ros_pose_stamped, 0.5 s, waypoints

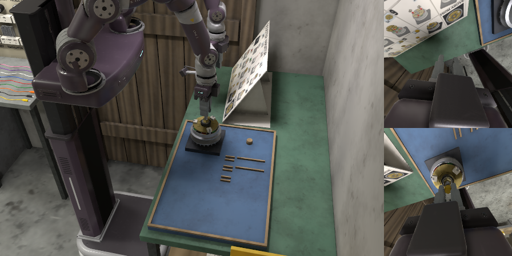R 397 -2 1020, 0 -1 -100, -17 -99 1, 17. L 387 249 1053, -1 0 -100, -57 -82 1, 22. Base. Camera 601 -1057 1849, -18 74 -65, 98 22 -2
right_pose: {position: {x: 0.3972, y: -0.0018, z: 1.0203}, orientation: {x: 0.997, y: -0.083, z: -0.001, w: 0.006}}
right_gripper: {position: 0.0169}
left_pose: {position: {x: 0.3870, y: 0.2488, z: 1.0531}, orientation: {x: 0.954, y: -0.299, z: -0.004, w: 0.002}}
left_gripper: {position: 0.0219}
base: {forward: 0.0000, left: 0.0000, turn_left: 0.000}

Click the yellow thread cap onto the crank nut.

right_pose: {position: {x: 0.3975, y: -0.0004, z: 1.0183}, orientation: {x: 0.997, y: -0.083, z: 0.000, w: 0.003}}
right_gripper: {position: 0.0100}
left_pose: {position: {x: 0.3873, y: 0.2481, z: 1.0532}, orientation: {x: 0.954, y: -0.299, z: -0.004, w: 0.002}}
